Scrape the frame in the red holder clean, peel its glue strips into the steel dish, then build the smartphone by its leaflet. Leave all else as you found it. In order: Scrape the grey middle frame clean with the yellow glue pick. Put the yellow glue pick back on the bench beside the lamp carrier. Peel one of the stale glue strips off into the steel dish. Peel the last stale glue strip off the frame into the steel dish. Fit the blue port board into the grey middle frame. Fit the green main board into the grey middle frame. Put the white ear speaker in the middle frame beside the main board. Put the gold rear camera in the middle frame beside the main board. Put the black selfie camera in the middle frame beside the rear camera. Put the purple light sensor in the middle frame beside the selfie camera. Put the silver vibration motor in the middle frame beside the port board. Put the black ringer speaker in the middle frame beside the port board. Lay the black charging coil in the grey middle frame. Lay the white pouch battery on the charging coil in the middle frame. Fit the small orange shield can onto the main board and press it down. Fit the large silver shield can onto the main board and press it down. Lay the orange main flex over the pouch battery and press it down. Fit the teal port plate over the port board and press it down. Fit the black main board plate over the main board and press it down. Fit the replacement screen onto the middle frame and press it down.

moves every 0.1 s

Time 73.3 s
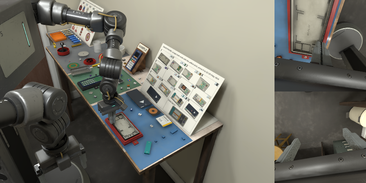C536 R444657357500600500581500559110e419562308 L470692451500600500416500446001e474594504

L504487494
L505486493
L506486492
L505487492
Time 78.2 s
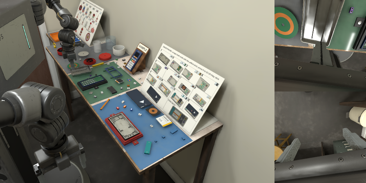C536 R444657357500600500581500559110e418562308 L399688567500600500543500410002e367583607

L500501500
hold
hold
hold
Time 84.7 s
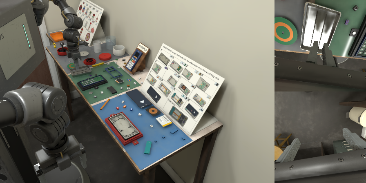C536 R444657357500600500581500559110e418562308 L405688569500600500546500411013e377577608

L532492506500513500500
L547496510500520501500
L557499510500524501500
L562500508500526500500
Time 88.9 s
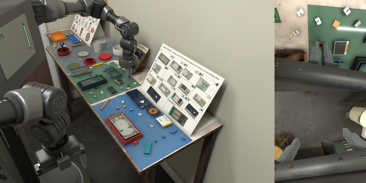C536 R444657357500600500581500559110e418562308 L487691550500600500409500459008e443596583

L494480455500498500500e517491486
L493492445500498501500e526492476
L492499440500497500500e530496469
L492500440500497500500e532494464
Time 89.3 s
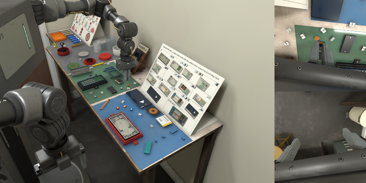C536 R444657357500600500581500559110e418562308 L484686531500600500410500456008e452593576

L491500440500497500500e531497461
L491499440500497500500e531495457
L491500439500497501500e529496455
L492500439500497500500e527498452
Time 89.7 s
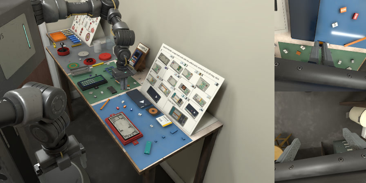C536 R444657357500600500581500559110e418562308 L481685508500600500412500452008e463591560

L492500439500497500500e524501450
L491499440500497500500e522496446
L491500439499497501500e520495441
L491500440500497500500
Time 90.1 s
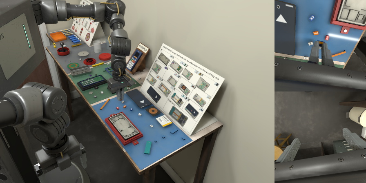C536 R444657357500600500581500559110e418562308 L477685484500600500414500449008e472590538

L492500441500497500500
L492501444
L494508460499498500500
L496515477
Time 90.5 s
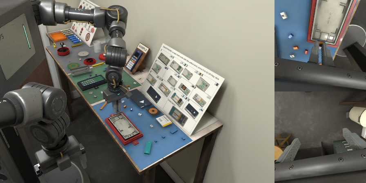C536 R444657356500600500581500559110e418562308 L474687463500600500416500446008e475593518

L499514493
hold
hold
hold
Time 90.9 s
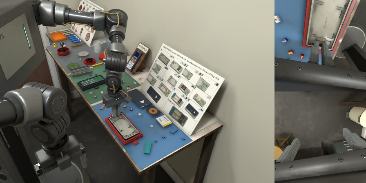C536 R444657357500600500581500559110e418562308 L474690462500600500416500445008e475595516

hold
L500505499
L500510500
L500512500
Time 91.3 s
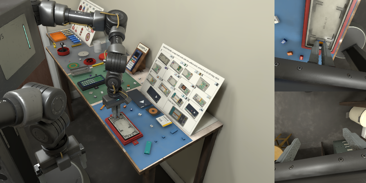C536 R444657357500600500581500559110e418563308 L474692461500600500416500445008e475597516

L500509500
L500506500
hold
hold
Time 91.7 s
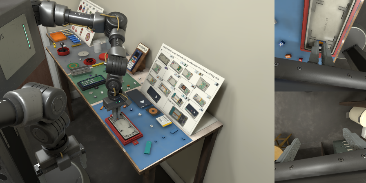C536 R444657357500600500581500559110e418563308 L474695461500600500416500445008e474599516

hold
L500500500500500500506
hold
L499496501
L498489502
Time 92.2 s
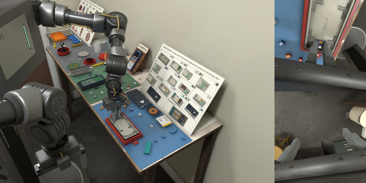C536 R444657357500600500581500559110e418563308 L474694462500600500416500445014e474598516

L497484504
L496483506500500500497
L497486505
L498492503
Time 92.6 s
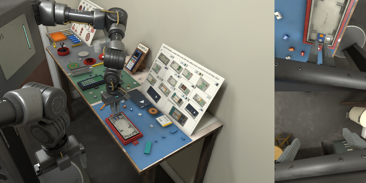C536 R444657357500600500581500559110e418563308 L473688463500600500416500445011e475594519

hold
hold
hold
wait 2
L500487500e502481497
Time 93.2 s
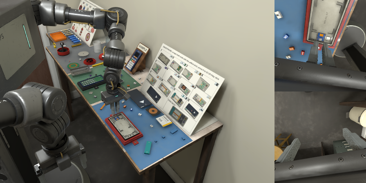C536 R444657357500600500581500559110e418563308 L473688464500600500416500445011e475594519

L500473500e503467498
Re500501500 L501455500e503455499
L498447500e500447501
L494447502500494500500e498450503
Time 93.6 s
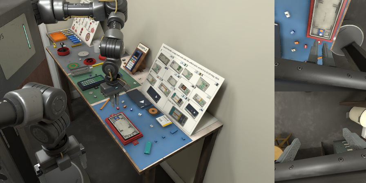C536 R444657357500600500581500559110e418563308 L473673463500600500416500445011e476578519

L487457505501486500504e496457503
L480475510501476501500e497476508
L477489513500468501503e498491511
L482498514500463501500e499500512
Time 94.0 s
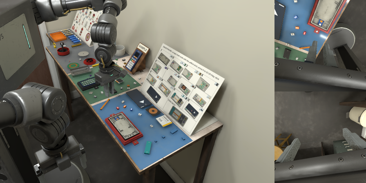C536 R444657356500600500581500559110e418563308 L466661467500600500434500424017e474567521

L489500514500462500500
L496500514500462500500e498496512
L499500515500462500503e497491512
L501500515500462500500e497492513
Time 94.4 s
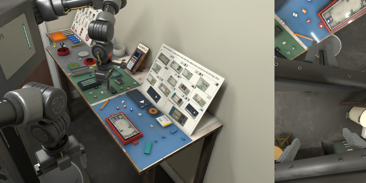C536 R444657357500600500581500559110e418563308 L464661472500600500480500402020e474566526

L502500516500462501500e497499516
L503500516500462500500e497500516
L504500516500462500503e497502517
L505500517500462500500e496502517
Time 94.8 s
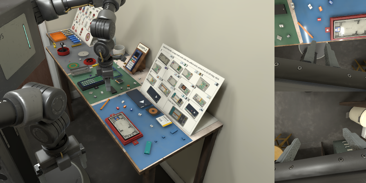C536 R444657357500600500581500559110e418563308 L465662478500600500530500405023e473566532

L506500517500462500500
L506500518500462500500
L507500518500462500500
L507500519500462500500
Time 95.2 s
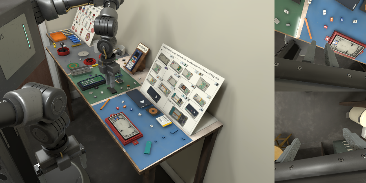C536 R444657357500600500581500559110e418563308 L467661485500600500573500432023e471567540

L507500518500463500504
L507500518500462500500e494500517
L508500517500462500505
L509500519500462500500
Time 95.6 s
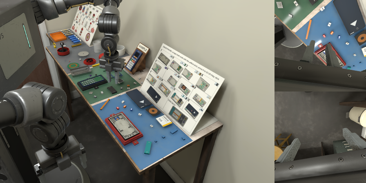C536 R444657357500600500581500559110e418562308 L470661492500600500597500476028e469567547

L510500520500462501500
L511500521500462501500
L512500521500462500500
L511500521501463500503e492501516
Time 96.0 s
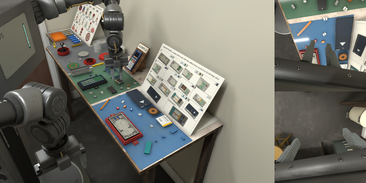C536 R444657357500600500581500559110e418563308 L474662499500600500598500521028e465569555

L512499521501462500500e492499514
L512499520500462500500e491499516
L512499521500462500500e491500516
L513499523500463500500e491494513
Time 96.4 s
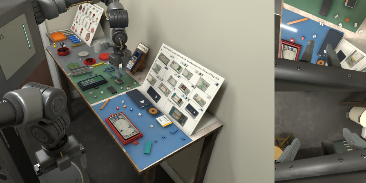C536 R444657357500600500581500559110e418563308 L479661508500600500571500570031e462569561

L516499525500462500503e491492512
L517498525500462499500
L518498525500462499500
L518498526500462500500
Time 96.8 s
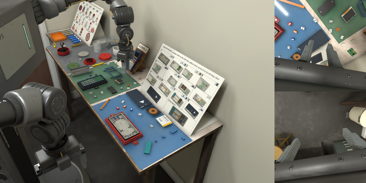C536 R444657357500600500581500559110e418563308 L485661517500600500528500596034e459568566

L518498527500462500503
L519498527501463500500
L522499528501466500500e495500507
L529499534500471500500
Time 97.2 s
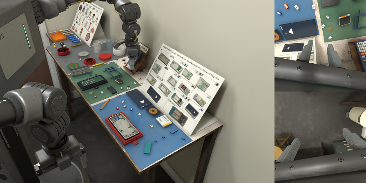C536 R444657357500600500581500559110e418563308 L493660528500600500479500598037e456569570

L536499541500476500503
L541499545500480500500
L542501546501481500500
L541505544501481499500
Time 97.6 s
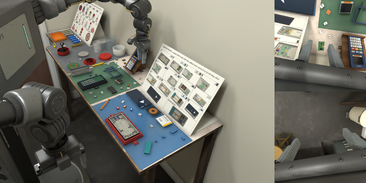C536 R444657357500600500581500559110e418563308 L508660544499600499451500587040e457570569

L538513540501483499500
L525531526500489499500e513521483
L512549512500496500503e512532485
L503559502e507542489
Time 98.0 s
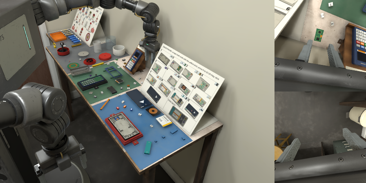C536 R444657357500600500581500559110e418563308 L518668555499600499437500577040e462579563

L501558499e505542489
L499549500e504533490
L500534499
L500518499
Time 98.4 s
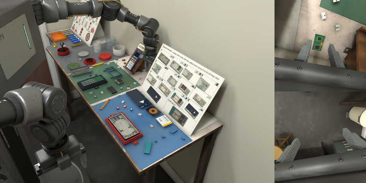C536 R445657357500600500581500559110e418563308 L519689555499600500437500578043e464591558

hold
hold
hold
L503509502500501499497
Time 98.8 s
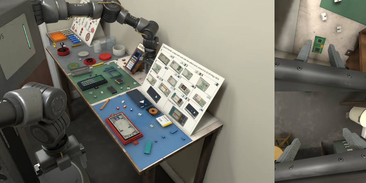C536 R444657357500600500581500559110e418563308 L519691555500600500437500578043e464593558

L506519504500501499496
L505523503
L503518501501501500500
L500510501
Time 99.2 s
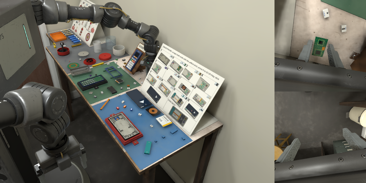C536 R445657357500600500581500559110e418563308 L520698556500600500438500578039e465599553

L500503500
hold
hold
L500501500500500500497
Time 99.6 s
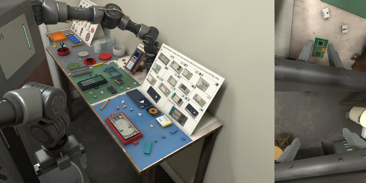C536 R444657357500600500581500559110e418563308 L520699556500600500438500579039e466600552

hold
hold
L500501500500500500497
hold
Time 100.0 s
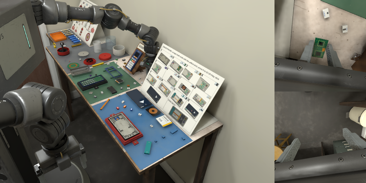C536 R444657357500600500581500559110e418563308 L520699556500600500438500579031e465600552

L500501501500500500497
hold
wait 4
L499501500502500498500
L500500500504500495500e492499517
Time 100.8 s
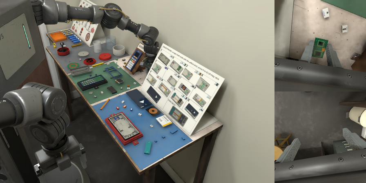C536 R444657356500600500581500559110e418563308 L520699556502600502438500579031e465599553

L500500500506500493500
L500500500505500493500
L500500500503500495500
hold
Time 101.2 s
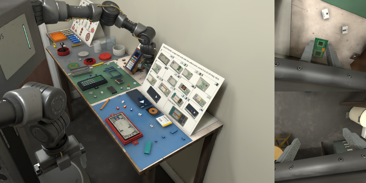C536 R444657357500600500581500559110e418563308 L520699556510599507438500579031e462598560

hold
hold
hold
L500488500
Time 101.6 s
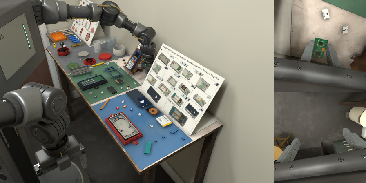C536 R444657357500600500581500559110e418563308 L520699556510599507438500579031e462598560

L500474500
L500456500
L500445500
L500438499e496462512
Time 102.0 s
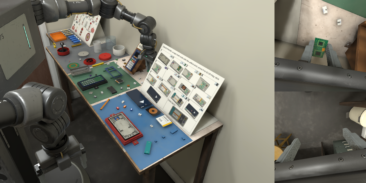C536 R444657357500600500581500559110e418563308 L520682556510599507438501579031e460590565

L499437498e495460509
L494442493500503501500
L488451484500508501500
L478470470501515500500e491478510
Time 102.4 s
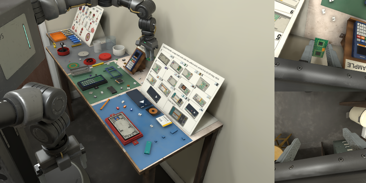C536 R444657357500600500581500559110e418563308 L517661552510599507444500583031e457576569

L469487457501520500500e493483507
L463498450500524501500e495490505
L463500448499525501500e499495500
L465501449499526501500e502497497
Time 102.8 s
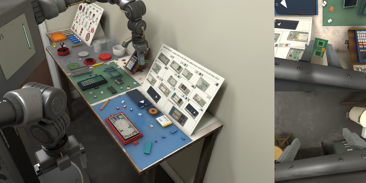C536 R444657357500600500581500559110e418563308 L504659534512599504472500596031e455572572

L468502453500526501500
L476502462500528501500
L483502471500531501500
L488502477500533501500
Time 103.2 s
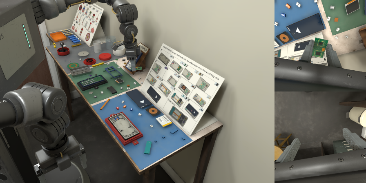C536 R444657357500600500581500559110e418563308 L496660521512599500505499600031e457571569

L489502479500533501500
L489502478500533501500e505498493
L490502478499532501500e505497492
L490502478500532501500
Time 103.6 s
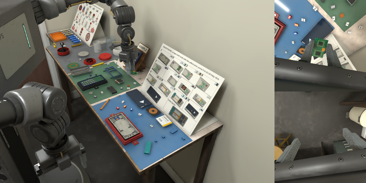C536 R444657357500600500581500559110e418563308 L491661512510599495551500586031e459571567

L490502478500532501500
L489501478500533501500
L489501479500532501500
L490501479500532500500
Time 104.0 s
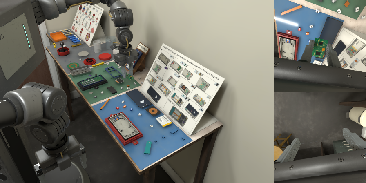C536 R444657357500600500581500559110e418563308 L487661504506599492580500560031e461571562

L491501480500532500500e508497485
L492501481500533500500e507494487
L492500483500532500500
L492500483500533500500
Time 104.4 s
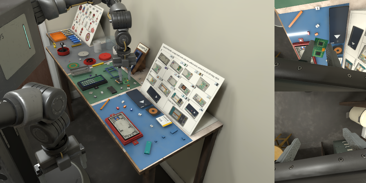C536 R444657357500600500581500559110e418563308 L484661496502599490599500516031e464569557

L493500484500532500500
L493500483500532500500
L493500483501532500500
L493500483501532500500
